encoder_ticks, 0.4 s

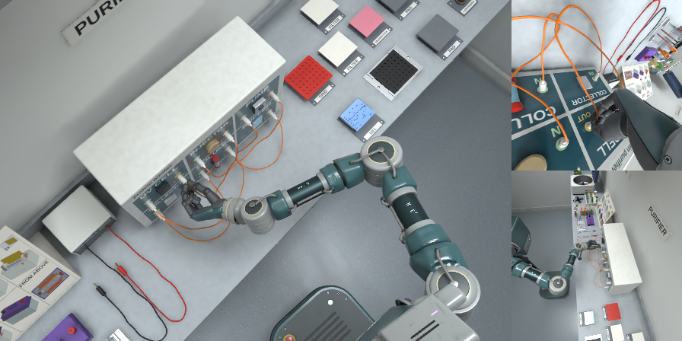R joints 70 27 -91 100 10 -46 -44, 645 69 198, 99 -3 -10, -4 80 -60, 0, tips 11 39 124, 21 54 125, 4 51 123, -10 40 66, -21 39 59. Torso joints 795. Base. Camera 292 161 1483, 20 -19 -96, -66 -76 1
2843,2352,1010,3188,2165,1525,1542,0,11,39,124,21,54,125,4,51,123,-10,40,66,-21,39,59,795,0,0,2048

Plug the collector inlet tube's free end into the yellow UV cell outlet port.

2856,2345,1001,3165,2175,1540,1546,0,14,41,124,20,54,125,6,56,126,-10,40,66,-21,39,59,795,0,0,2048
